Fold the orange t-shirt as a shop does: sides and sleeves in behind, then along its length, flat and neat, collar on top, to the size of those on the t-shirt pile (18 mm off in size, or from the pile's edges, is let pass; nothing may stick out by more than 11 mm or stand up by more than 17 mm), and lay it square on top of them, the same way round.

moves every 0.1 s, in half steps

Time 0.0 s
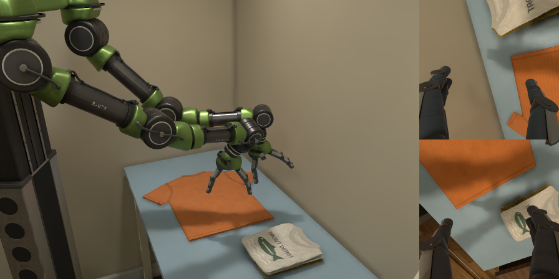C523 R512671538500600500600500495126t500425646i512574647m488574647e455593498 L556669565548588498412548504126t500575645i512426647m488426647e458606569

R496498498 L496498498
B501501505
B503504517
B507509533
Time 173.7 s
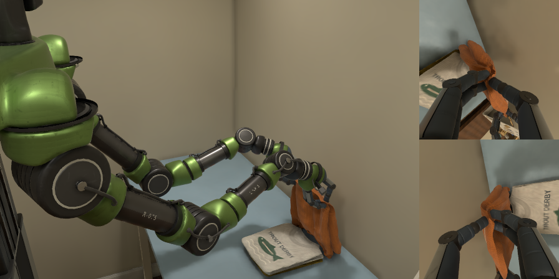C523 R585663502545588516415548479002t500491641i512509645m488511645e484631429 L571663539556582488582443489000t500507641i512492644m488492644e449640510

R461516480502500496500 L460516482501500498500
R462518482 L462518482501500498500
R464520483 L466520484501500498500
R467520485 L467518485
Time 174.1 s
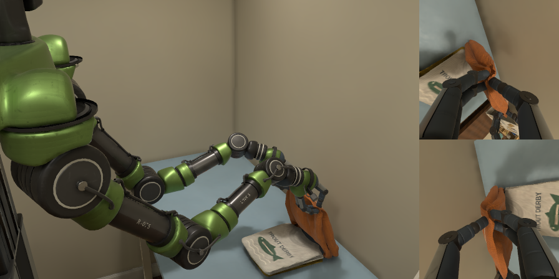C523 R579667500546587517415549480002t500491641i512509645m488511645e479637425 L565666536556582489581442489000t500507641i512492644m488492644e443645507

R474518486 L471518487501500498500
R477516487501500498500 L476514489
R485510491 L484510492
R488508492 L489506495
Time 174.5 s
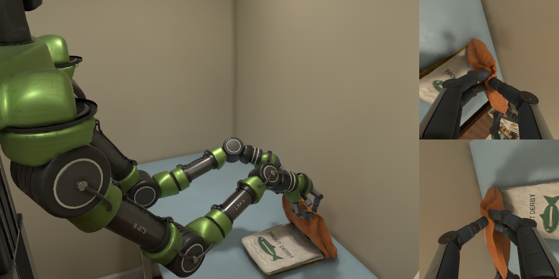C523 R576669498547587517416550480002t500491641i512509645m488511645e475640423 L561669535557581489581442489000t500507641i512492644m488492644e438648505

L493502497
hold
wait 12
R496498498 L495500496
R493500497 L494502495
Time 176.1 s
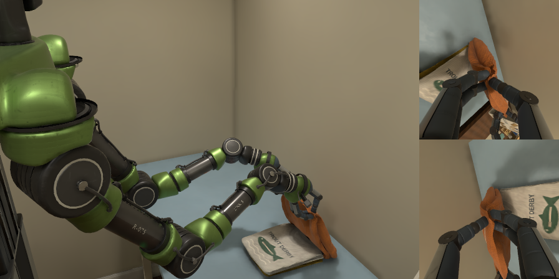C523 R575670498547587517416550480002t500491641i512509645m488511645e475641423 L561669535557581489581442489000t500507641i512492644m488492644e438648505

R487504494 L488506492
R480508491 L482508492
R475514488 L475512488501498498500
R469518486 L469518486
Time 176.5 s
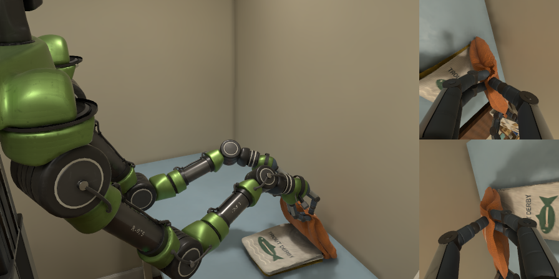C523 R573671497547587517416550480002t500491641i512509645m488511645e473643421 L558671534557581489581442489000t500507641i512492644m488492644e435650504

R466520484501500498500 L466520484
R464524483 L464524483
R464526483 L463524485501500498500
R464528483501502498500 L463526485
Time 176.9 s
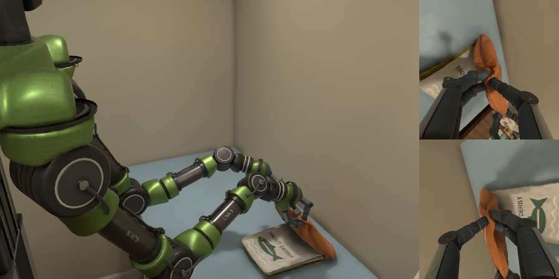C523 R567675495548586517416550480002t500491641i512509645m488511645e468646418 L553675532558581490580441489000t500507641i512492644m488492644e429653501

R466528484 L464526483501500498500
R464528483502500496500 L464528483501498498500
R464530483 L464530483502498496500
R464532483502500496500 L464532483
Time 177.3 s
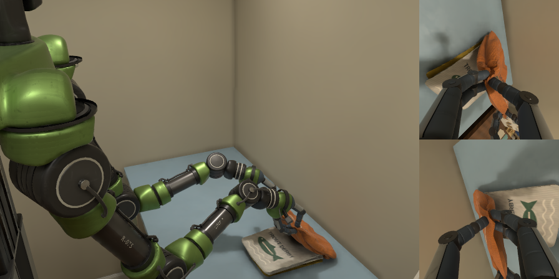C523 R561680493549585518417552481002t500491641i512509645m488511645e463650414 L547680529559580491580440489000t500507641i512492644m488492644e422656498

R465532481 L464532483502500496500
R466532484502500496500 L466532484
R469530486 L469530486501500498500
R475526488 L475524488501498498500
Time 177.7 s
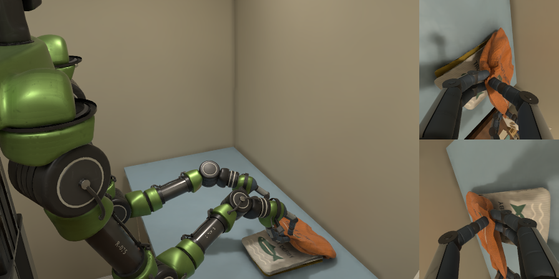C523 R555686491551584518418553481002t500491641i512509645m488511645e458653410 L541686527560579491579439489000t500507641i512492644m488492644e416657495

R483518490501500498500 L480518491
R488512492 L487512494
hold
L495502497
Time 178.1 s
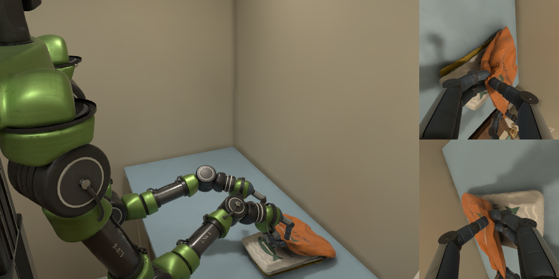C523 R553689490551584519418554481002t500491641i512509645m488511645e456654408 L539689526561579492578439490000t500507641i512492644m488492644e414658493

hold
hold
hold
L499498497501500498500
hold
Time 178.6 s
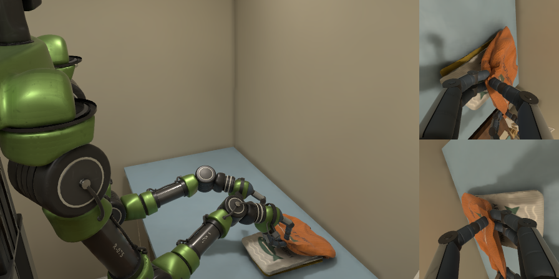C523 R553689490551584519418554481002t500491641i512509645m488511645e456654408 L538689526561579492578438489000t500507641i512492644m488492644e413658493

hold
hold
R499494497 L498492499
R497484497e502484501 L498482499e505484503
R497470497e502470501 L498468499e505468503
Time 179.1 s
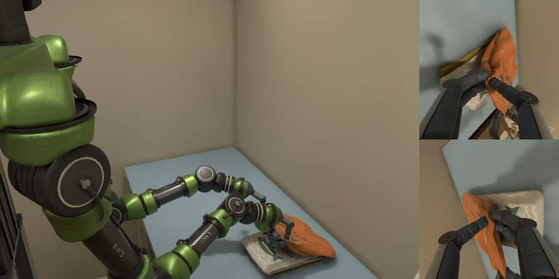C523 R553688490551584518418554481002t500491641i512509645m488511645e456653408 L538688526561579492578438489000t500507641i512492644m488492644e413658493

R497454497e502454501 L498452499e505454503
R499440497e502448501 L499440497e504448502
R499434497e503446503 L499434497e504446502
R499438497e503446503 L499436497e504446502
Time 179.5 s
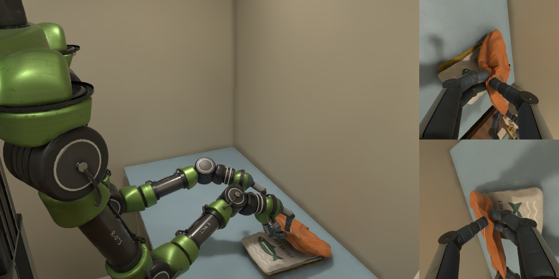C523 R553679489551584519418554481002t500491641i512509645m488511645e456645408 L539679526561579492578438489000t500507641i512492644m488492644e413650493

R499444497e501446503 L498442499e504446502
R499446497e502446501 L498446499e504446502
R499446497e502446501 L498446499e504446502
R499446497e502446501 L496446498e504446502
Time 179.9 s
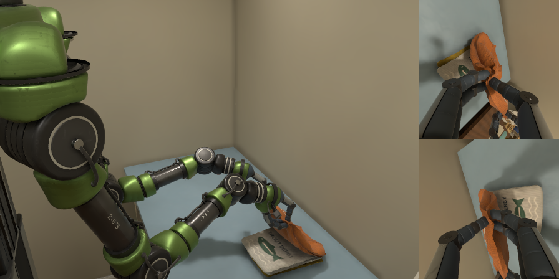C523 R553670489551584519418554481002t500491641i512509645m488511645e456636408 L539670526561579492578438489000t500507641i512492644m488492644e413641493

R499444497e502446501 L496442498e504446502
R499446497e502446501 L496444498e504446502
R498446499e502446501 L499446497e504446502
R498446499e502446501 L499448497e504446502
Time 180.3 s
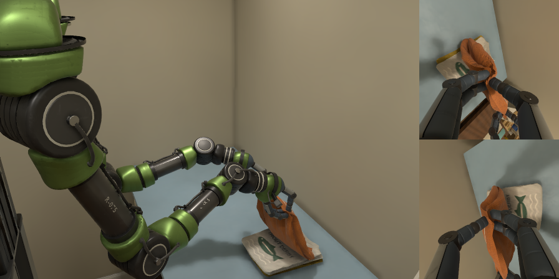C523 R553661489551584519418554481002t500491641i512509645m488511645e456627408 L538660526561579492578438489000t500507641i512492644m488492644e413632493

R498446499e502446501 L499446497e504446502
R497450497e502446501 L498450499e504446502
R497462497e502450501 L498460499e504450502
R497476497e502466501 L496476498e504466502
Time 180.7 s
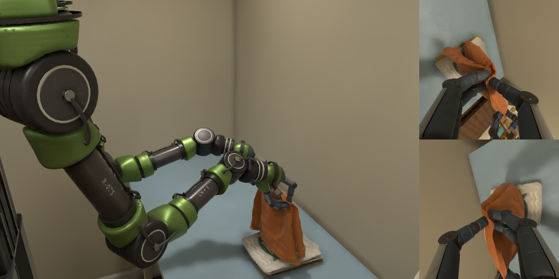C523 R553652490551584518418554481002t500491641i512509645m488511645e456618408 L539652526561579492578438489000t500507641i512492644m488492644e413623493

hold
hold
hold
hold
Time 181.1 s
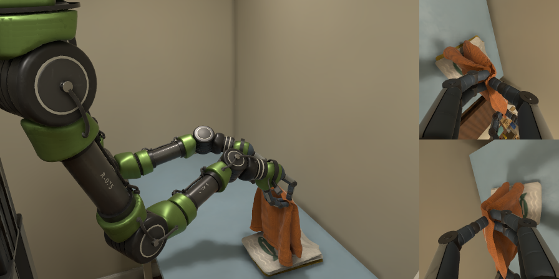C523 R553651490551584518418554481002t500491641i512509645m488511645e456616408 L538651526561579492578438489000t500507641i512492644m488492644e413621493

hold
hold
R499498497
hold
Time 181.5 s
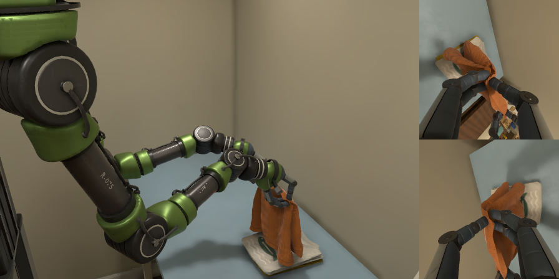C523 R553651490551584519418554481002t500491641i512509645m488511645e456616408 L538651526561579492578438489000t500507641i512492644m488492644e413621493

hold
hold
hold
hold
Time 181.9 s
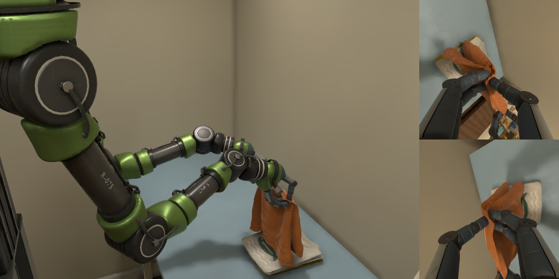C523 R553651490551584519418554481002t500491641i512509645m488511645e456616408 L538651526561579492578438489000t500507641i512492644m488492644e413621493

hold
hold
hold
hold
hold
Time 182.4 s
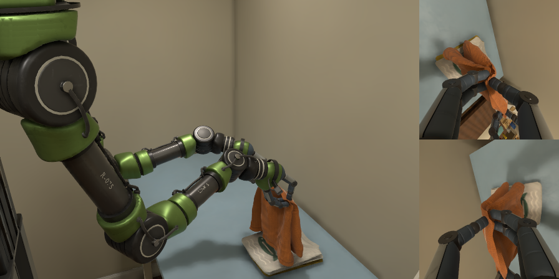C523 R553651490551584519418554481002t500491641i512509645m488511645e456616408 L538651526561579492578438489000t500507641i512492644m488492644e413621493

B500503500
B499509500
L498498499 B497519500
B495529500
